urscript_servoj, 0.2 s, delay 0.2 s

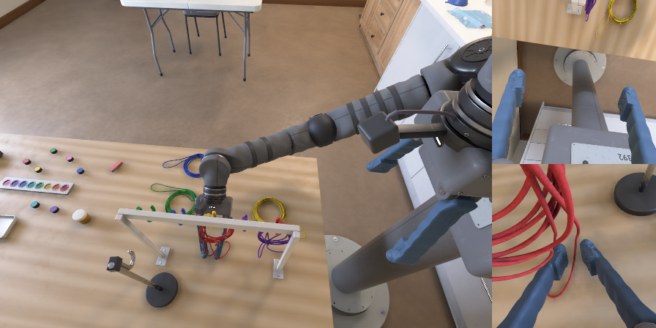R joints 51 1 -43 53 -128 83 90, 626 122 31, -2 75 -66, 100 3 0, 18. L joints 118 38 -75 124 -99 128 -133, 319 119 406, 0 0 -100, 0 -100 0, 124. Camera 506 287 707, 7 -58 -81, -99 -12 0
servoj([0.8879, 0.0188, -0.7495, 0.9170, -2.2364, 1.4525, 1.5706]) # right
rq_move(218) # right
servoj([2.0537, 0.6593, -1.3156, 2.1562, -1.7299, 2.2328, -2.3177]) # left
rq_move(0) # left

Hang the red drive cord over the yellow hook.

servoj([0.8959, 0.0014, -0.7501, 0.8899, -2.2358, 1.4436, 1.5657]) # right
rq_move(255) # right
